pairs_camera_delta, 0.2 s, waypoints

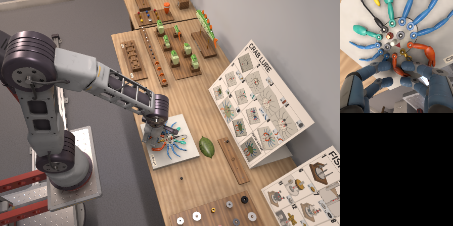R -65 87 1049, -10 40 91, -38 83 -40, 19, tips 19 -17 131, 18 17 130, -18 15 131, -18 -15 130. Camera 929, 1 -58 -82

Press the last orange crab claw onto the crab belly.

position x=+0 y=-4 z=-6 rotation rx=+0.1 ry=-0.1 rz=+0.1 grip=+1 thumb thumb_x=+0 thumb_y=+1 thumb_z=+0 index index_x=+0 index_y=+1 index_z=+2 middle middle_x=+0 middle_y=+0 middle_z=-1 ring ring_x=+0 ring_y=+0 ring_z=+0
